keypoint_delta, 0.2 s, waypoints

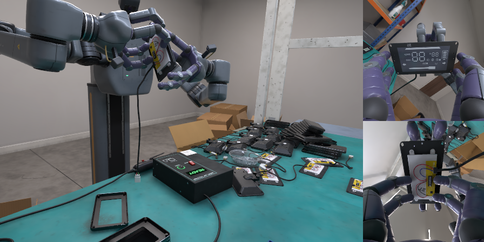R -66 -58 664, 74 12 66, -59 59 56, 43, tips 22 -32 157, 22 30 155, -22 29 155, -22 -32 156. L -64 -35 664, -74 -14 -66, -34 -76 55, 151, tips 22 88 176, 22 -87 176, -22 -87 177, -22 87 176. Camera 374, 1 22 98, 100 -4 0

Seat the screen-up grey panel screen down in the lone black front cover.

R499498500493512507511494491t500509496i500487495m500487495r500513495 L518503516502504497498497502t500495500i500504500m500503500r500496500
